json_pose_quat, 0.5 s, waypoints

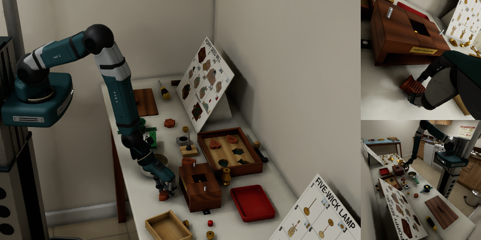R 548 -179 25, 4 7 -100, 88 -48 0, 14, tips 16 26 124, 15 65 125, 7 44 67. Base. Camera 755 -1716 1245, -9 85 -51, 100 10 -1
{"arm": {"position": [0.548, -0.179, 0.025], "rotation": [0.021, -0.858, -0.512, -0.035], "gripper": 0.014, "thumb": [0.016, 0.026, 0.124], "index": [0.015, 0.065, 0.125], "middle": [0.007, 0.044, 0.067]}, "base": [0.000, 0.000, 0.000]}

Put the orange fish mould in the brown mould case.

{"arm": {"position": [0.548, -0.176, 0.025], "rotation": [-0.133, -0.663, -0.727, 0.117], "gripper": 0.000, "thumb": [0.015, 0.029, 0.123], "index": [0.015, 0.062, 0.125], "middle": [0.007, 0.044, 0.068]}}
